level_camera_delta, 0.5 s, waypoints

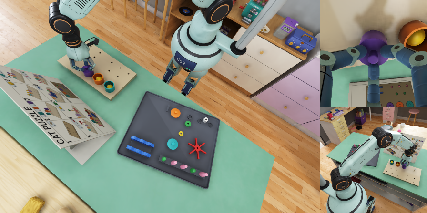R -283 613 476, 0 100 2, 20 2 -98, 24, tips 0 -20 146, 17 10 146, -17 10 146. Base. Camera 688, 13 90 42, 99 -14 0

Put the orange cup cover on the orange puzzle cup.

R506482498499500500502t500499501i501501500m500500500 B500500500
